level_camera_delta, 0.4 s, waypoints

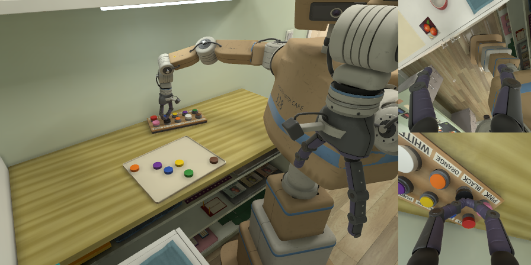R -193 602 1146, -9 99 6, -59 0 -81, 0, tips 0 -2 144, 0 7 145. L 194 292 289, 0 100 0, -17 0 98, 126, tips 0 75 146, 0 -74 147. Base. Camera 661, -2 52 85, 100 3 0

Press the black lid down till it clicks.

R500495501500500499500t500478501i500514500 L497499503500500500500 B500500500
